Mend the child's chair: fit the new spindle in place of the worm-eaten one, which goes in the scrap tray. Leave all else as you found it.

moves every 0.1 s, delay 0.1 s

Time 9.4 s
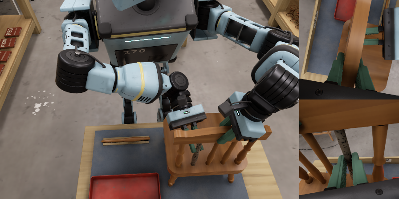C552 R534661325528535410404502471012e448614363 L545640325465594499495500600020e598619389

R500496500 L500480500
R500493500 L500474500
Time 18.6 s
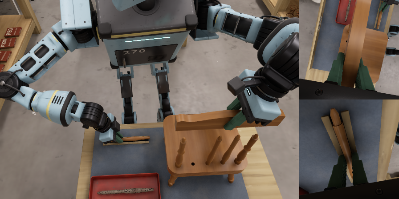C552 R467723368538593502495500600012e373658387 L545622325465594499495500600020e591608389

R500472500
R501476500
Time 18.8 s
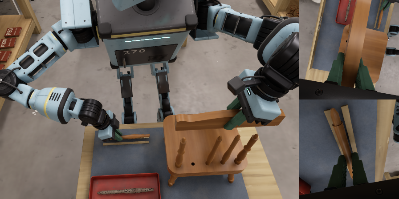C552 R467717368538593502495500600012e372655387 L545622326465594499495500600020e591608389

R501485500e500491497
R500493500
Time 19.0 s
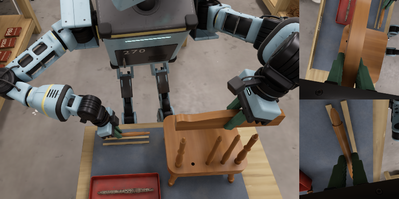C552 R467713368538593502495500600012e372654387 L545622325465594499495500600020e591608389

hold
hold
